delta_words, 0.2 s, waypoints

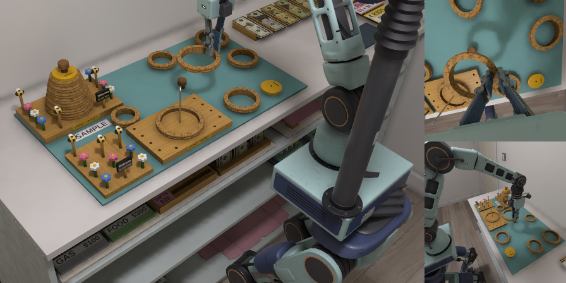R 47 862 1381, 0 100 1, 74 0 68, 14. Base. Camera 1021, 3 67 74, 100 -5 0

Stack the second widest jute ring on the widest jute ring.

R left 13 up 21 near 45 tipnear 1 close 14 B500500500
